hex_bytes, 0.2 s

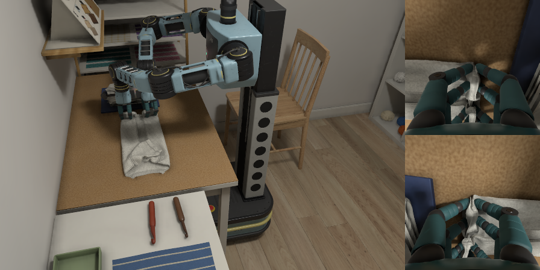R -234 846 1282, 1 100 -5, 35 -5 -93, 3, tips 19 -10 128, 19 9 127, -19 11 128, -19 -8 127. L -340 846 1257, 0 100 -5, -21 5 98, 1, tips 18 11 128, 19 -6 127, -19 -10 128, -19 10 128. Base. Camera 1640, 0 60 80, 100 0 0

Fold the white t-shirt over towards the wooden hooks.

8008087F6800800800FFF8008437DC8007AE7BF8007A97B88008587C17FD7FE7F0800800800FFF8007B17DB80085D7BD80086C7B78007A47B4800800800
